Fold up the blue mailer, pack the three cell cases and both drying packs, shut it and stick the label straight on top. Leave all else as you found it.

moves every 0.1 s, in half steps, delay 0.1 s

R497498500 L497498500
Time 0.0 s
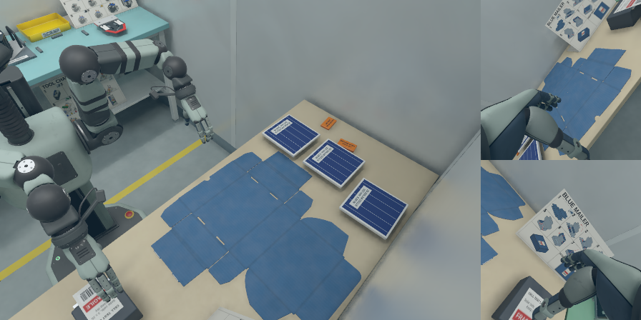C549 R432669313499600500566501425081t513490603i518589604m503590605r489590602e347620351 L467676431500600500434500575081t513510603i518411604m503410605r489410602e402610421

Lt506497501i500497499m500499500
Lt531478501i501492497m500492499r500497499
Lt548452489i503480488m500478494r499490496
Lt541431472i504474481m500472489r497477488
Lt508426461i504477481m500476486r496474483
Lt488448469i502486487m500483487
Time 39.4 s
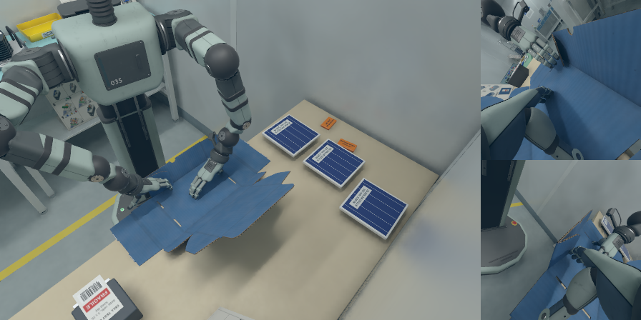C549 R428718392491599490569514571081t513469589i518611589m503611591r489611587e374615363 L474726417499600499568501573081t513531589i518390590m503388591r489389587e489614434

R464494401503532497500i500499501 Lm499509505
R478494401500536500500e452506500 Lt499499501
R501496404497540503500
R511498403496542504500
R515498401494540506500
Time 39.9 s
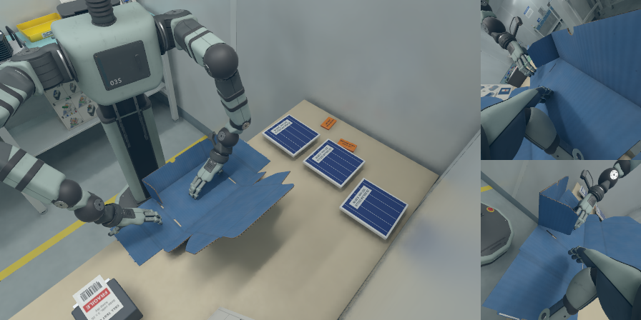C549 R423717367490599495587511548081t513469589i518610590m503611591r489611587e361616362 L474726416500600499568501573081t513531589i518390590m503389590r489389587e489614434

R519498403494542506500 Lm499509506
R526500410496542504500
R550502437497538503500 Lt500499501
R575502468500534503500
R583500513503522500500
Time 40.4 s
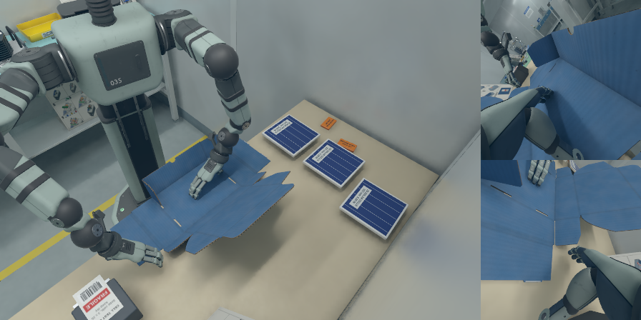C549 R431718341483598497598517507081t513469589i518610590m503611591r489611587e369619362 L474726416500600499568501573081t513531589i518390590m503389590r489389587e489614434

R567500549503510497500e538510505
R518498558501498499500e500500500 Lt499498501
R468494551500490500500e462490495 Lm498510506
R453490538499480499500e453486495
R456494532500472500500e465484498
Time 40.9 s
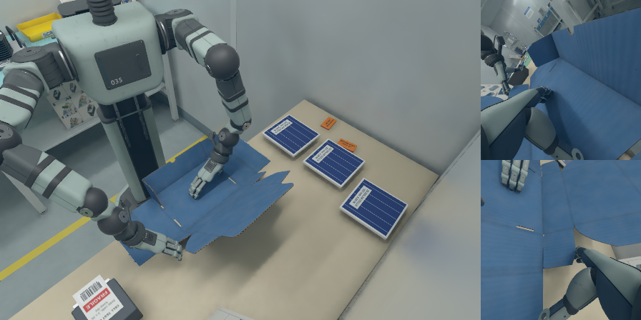C549 R442717349483599500599517499081t513469589i517611589m503611591r489611587e373620362 L474727416500600499568501573081t513532588i518390590m504389590r489389587e489614434

R469494528501468501500
R481492524501468501500i502497502 Lm499510507
R490494515500478500500i502498502
Lt500498502
hold
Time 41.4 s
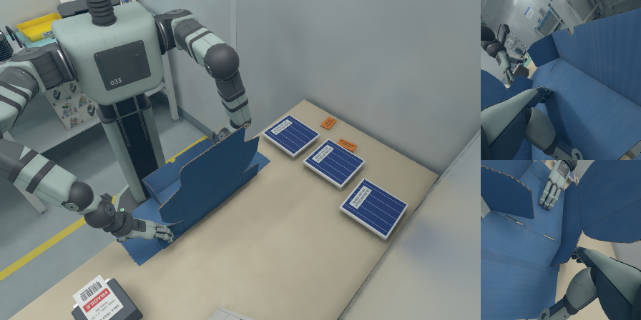C549 R434714356485599496596515524081t513469589i517609590m503611591r489611587e368616362 L474727416499600499568502573081t513531588i518390590m503389590r489389587e490614434

hold
Ri501500500
R500498503500496500500 Lt499498503
R500494514500484500500
R503488528500472500500i501501499
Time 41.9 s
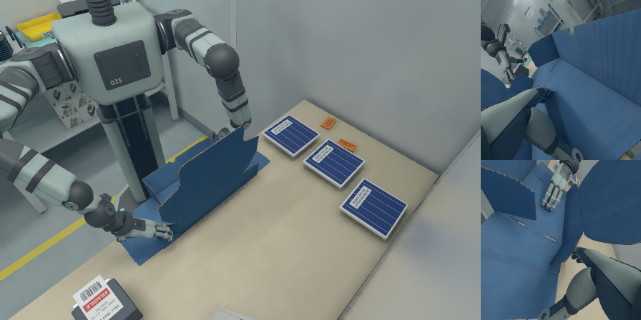C549 R434714357485599496595515527081t513469589i518609591m503611591r489611587e368616362 L474726416499600499568501573081t513531589i518390590m503389591r489389587e490614434

R510488538501470499500
R518492544501476499500
R529496553501490499500
R541500555500504497500i502502498
R550510551500512500500i500501499 Lt500498502
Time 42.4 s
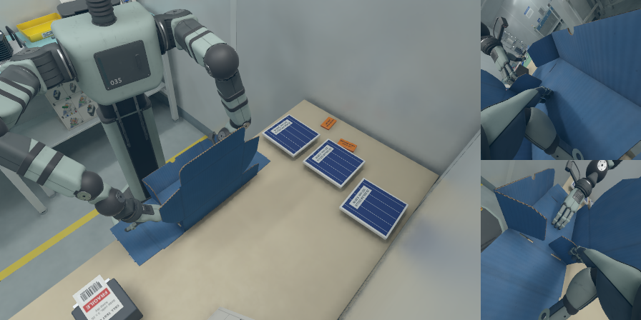C549 R438711368487599494589514543081t513469589i519610590m502610592r489611587e372613363 L474726416500600499568501573081t513531589i518390590m503389591r489389587e489614434

R556520540500514500500i499500500m501501499
R562530526500516500500e551536506
R556534512500514500500
R534522503500508500500
Lm498511507
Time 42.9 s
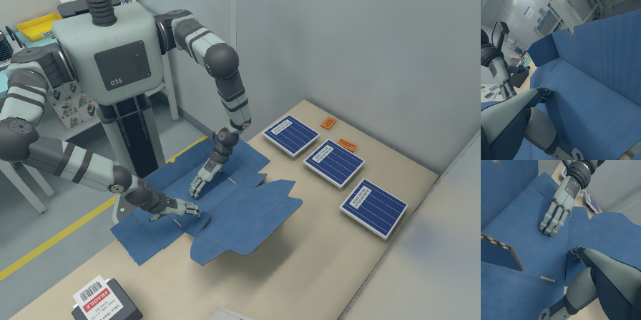C549 R453718376486599496594514532081t513469589i518610589m503611591r489611588e384620365 L474726416500600499568501573081t513531589i518390590m503389591r489389587e489614434

Rr500501500
hold
hold
R496498499 Lt500498502
R465486495501498499500
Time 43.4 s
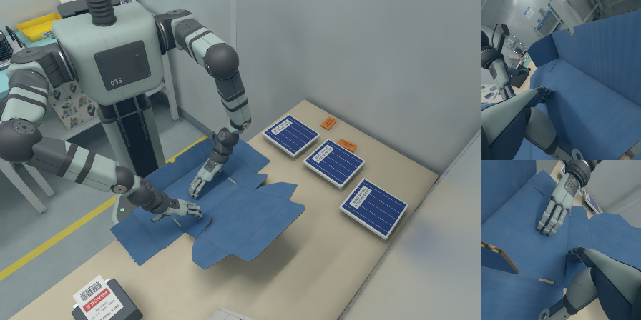C549 R453718376486599495594514531081t513469589i518610589m503611591r490612588e386621365 L474726416500600499568501573081t513531589i518390590m503389591r489389587e489614434

R431476490500496497500
R412478485500494497500
R408488481501494499500r500499500
R411500481501494499500
R420506481504496496500t500501502i500498502m500498502r500497502e422506501 Lm499511506
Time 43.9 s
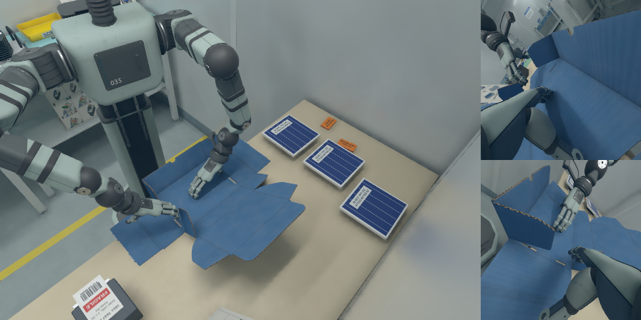C549 R434714373489599496593512535081t513469589i518610589m503611591r490611588e369615362 L474726416500600499568501573081t513531589i518390590m503389591r489389587e490614434

R461496486517508492500t500502502i500499500m500499500r500496503e436514501
R503480494531520486500t500506504i500497502m500498501r500495505
R527470496538524482500t500501501i500499501m500499501r500500501
R528470497541526482500t500503503i500496504m500495504r500498502 Lt500498502
R528470497541526482500t500505504i500493505m500492506r500494504
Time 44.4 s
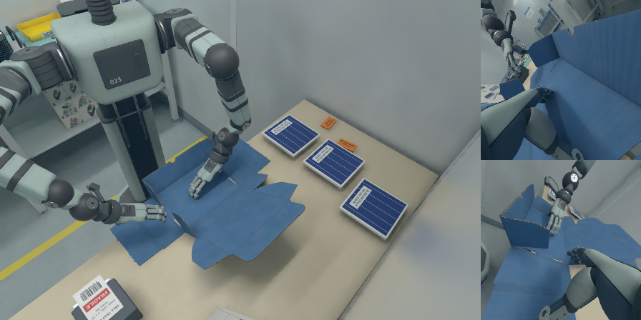C549 R430710371502598520597493523081t513472592i518608591m503609592r490607591e354619362 L474726416499600499568501573081t513531589i518390590m503389591r489389587e490614434

R530470496538526482500t500508506i500495504m500495504
R533470496540528481500t500509506i500494505m500496504r500494504
R535472496540528481500t500507504m500495504r500495503
R538474496538526482500t500505503i500494503m500492505r500495503
R540476497538526482500t500505503i500493504r500494504
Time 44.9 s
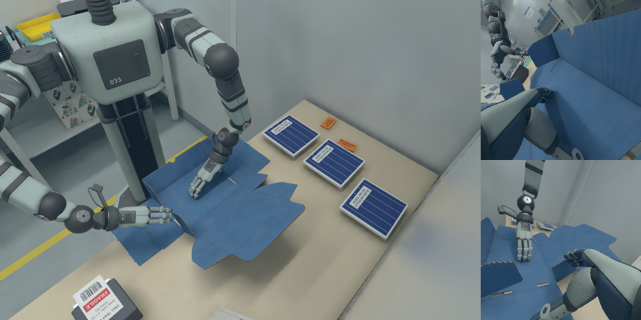C549 R439701371527582551596474492081t513483599i518599599m503599600r490599597e348627363 L474726416500600499568501573081t513531589i518390590m503389591r489389587e490614434

R542478498541528482500t500505503i500494504m500495503r500495503
R542480500541528482500t500506502i500493504m500494503r500495503
R544482502540526483500t500506502i500493503m500492502r500495502
R544486502540526483500t500506502i500492503r500494501
R544494507540526483500t500507502i500492502m500494501r499492501
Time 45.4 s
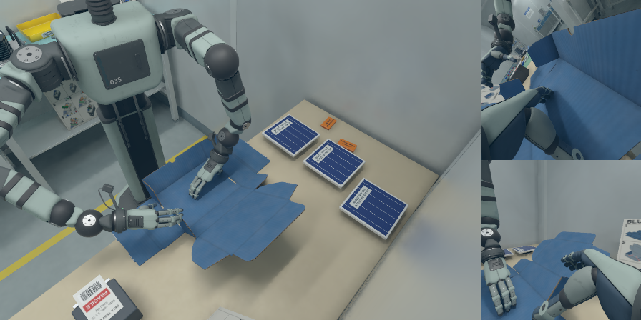C549 R452694371552553567585470457081t513491603i518589604m503588605r490590602e349639365 L474726416500600499568501573081t513531589i518390590m503389591r489389587e490614434

R542502512541526485500t500507501i500493501m500493501r499493500
R539512514543526486500t500506500r500494500 Lt499497502
R537520517543526486500t500505500i500496500m500494500r500494500
R535524519544526488500i500494500m500496500r500494500e520572528
R532524516538522490500t500504500i500497500m500495500r500494500
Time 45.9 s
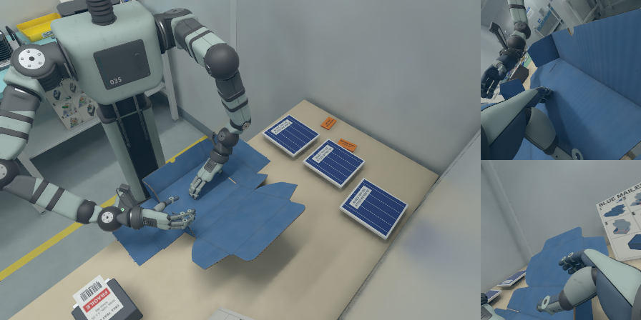C549 R463696374573518566568483429066t513501605i517579606m504579605r489579602e354655369 L474726416499600498568502573081t513531588i518390590m503390591r489389587e490614434

R520518511524514493500i500498500m500495500r500495500 Lt500497503
R506506503509506497500t500503500i500497500m500495500r500496500
Rt500503500 Lm499510507
hold
Rt500506500i500498500m500498500
R501500499501500501500t500499500i500501500m500499500 Lm499510506
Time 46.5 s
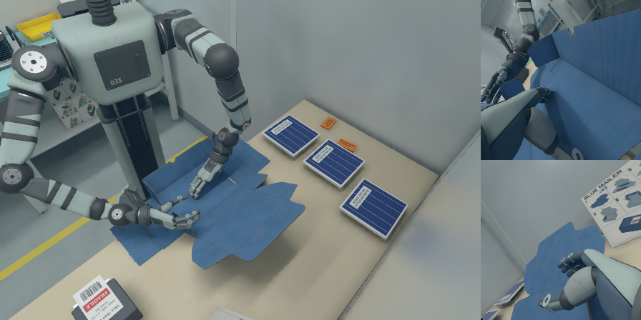C549 R466698376579506561561492421055t513505605i517573606m504573605r489573602e356664373 L474726416499600498568502573081t513531588i518390590m503389591r489389587e490614434

R501506496511502511500t500501500i500501500
R499510493520504520500t500498500i500500499m500501500
R490502501521502521500
R483494514518500519500i500499500
R473494527510498510500 Lt500497503
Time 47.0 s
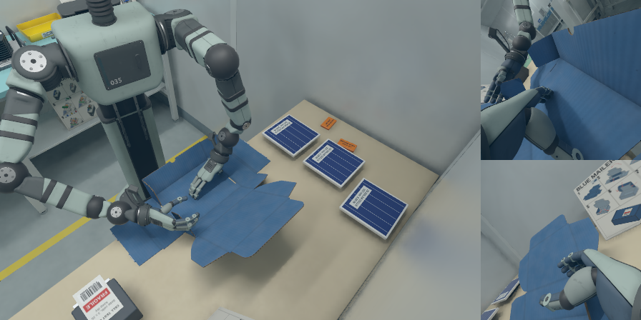C549 R466699375579508560560505420053t513507605i517573605m504572605r490573602e354660371 L474726416499600498568502573081t513531588i518390590m503389591r489389587e490614434

R467494538504494504500
R464500544504490501500
R464504544507488504500r498500501
R466508542514488509500
R470510538521488516500e475488503
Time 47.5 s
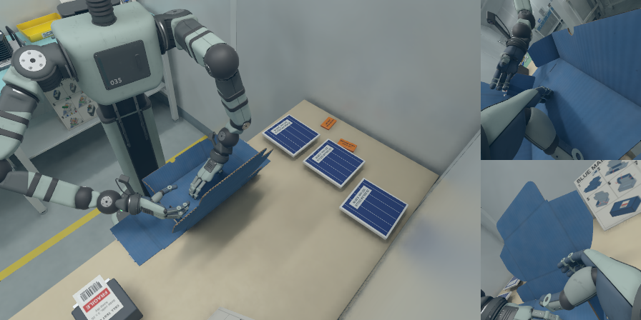C549 R457697385575509565564516425054t513506605i517572606m504573605r490573602e346655371 L474726416499600499568501573081t513531589i518390590m503389591r489389587e490614434

R483510522524494521500r498499500
R497510506525500523500
R504516499527502524500 Lt500497503
R506520497524502524500 L499514507
R503522500517500517500r496501500 L480488520506504500500
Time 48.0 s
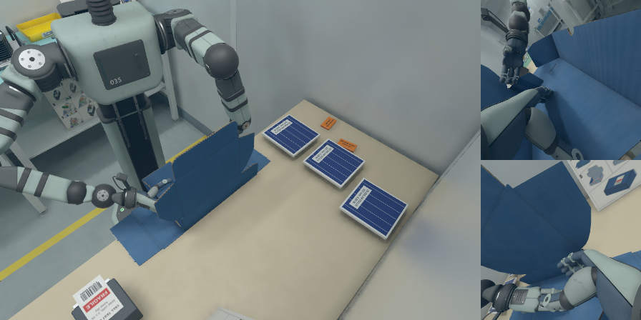C549 R454697389571508570562540432054t513506605i517572606m504573605r492572603e343651370 L474726416500600499568501573081t513531589i518390590m503389591r489389587e490614434

L457460534507506504500
Rr494505499 L445440538506508506500t501500500m501503501
Rr493507499 L442434541504508507500t500502498m501493496
Rr493508499 L442436541503508509500m501492495
Rr492509499 L440438542504508510500m501493496
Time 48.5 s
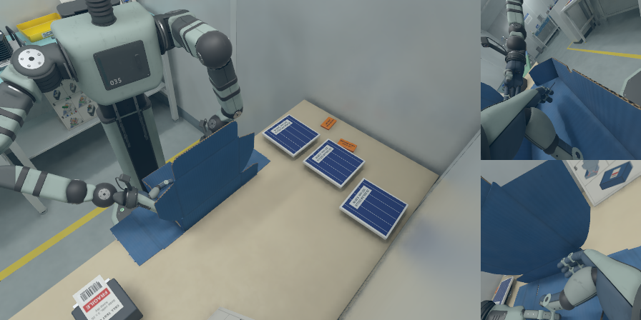C549 R454697388571510570559547434054t513506605i517572606m504573605r494568602e344649369 L462715424496600502572502570081t513530591i518390590m503396595r489389587e485604434

Rr491509499 L437448545506510509500t500501499e486452514
Rr491509499 L433460546506510509500e493468513
Rr490509499 L433488549501508510500e503506497
L437520548500506508500e509550483
Rr490508498 L454554539497498503500e524592479
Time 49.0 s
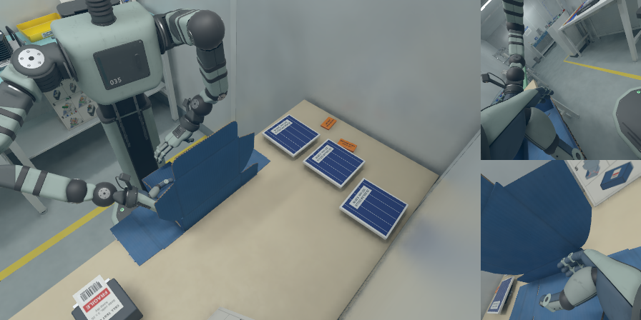C549 R454697388571510570559547434054t513506605i517572606m504573605r492571602e344649369 L444704437488599505577506564081t512531589i518390590m504389591r489389587e481595436

Rr489508498 L476572529493488496500e541616488
L506562514487474490500e552612505
Rr488509499 L530540502487468484500e552584522
L540510483492480489500e525516514
R496530504506500500500r488509498 L538484468e499458504
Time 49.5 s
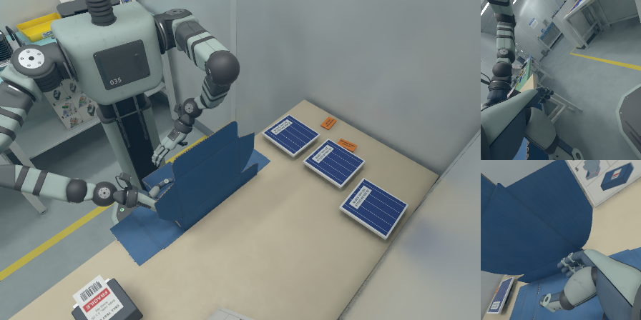C549 R455696388571510570559546434054t513506605i517572606m504573606r491571602e344649369 L439717443492600497569508572081t513531589i518390590m504389591r489389587e492621435

R489538511490498484500 L536472462
R483546517472496466500 L534472464
R480554517461496457500 L524484479
R483560514458494454500 L510494493
R483560511457494453500
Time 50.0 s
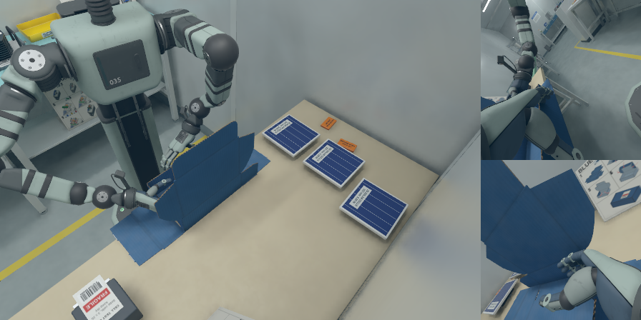C549 R452699391572509569567514427054t513506605i517572606m504573606r489574602e344656372 L449712435496600495565507575081t513531589i518390590m504389591r490389588e490608436

R483556511462494456500e529578544 Lr499499500
R490546507480496474500r490502499 L503502497
R494534503r495499501
R496532501507500501500t496504500i500497500m500498500r501494501
R496530501t496509499i500494500m500496499r502494501
